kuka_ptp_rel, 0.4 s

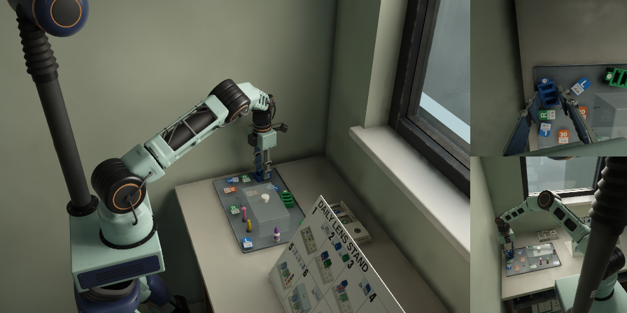R joints -17 68 36 68 -41 57 -135, 532 370 39, -1 0 -100, 23 -97 0, 41. Torso joints 386. Base. Camera 63 -978 1110, 22 79 -58, 96 -29 -4

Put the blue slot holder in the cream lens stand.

PTP_REL {A1 0.08, A2 -0.25, A3 0.11, A4 0.13, A5 0.04, A6 0.15, A7 -0.16}
GRIP(31.4)
